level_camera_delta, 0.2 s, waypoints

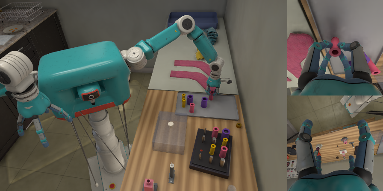R -344 483 435, 0 100 0, 95 0 32, 126, tips 0 -73 123, 72 0 123, 0 72 123, -72 0 123. L 361 912 1024, 0 100 0, 41 0 -91, 22, tips 0 17 122, 17 0 122, 0 -18 122, -18 0 122. Base. Camera 969, -5 66 75, 100 8 0

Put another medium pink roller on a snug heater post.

R500500500500500500500 L499491499500500500484t500471479i461500465m500540465r539500465 B500500500
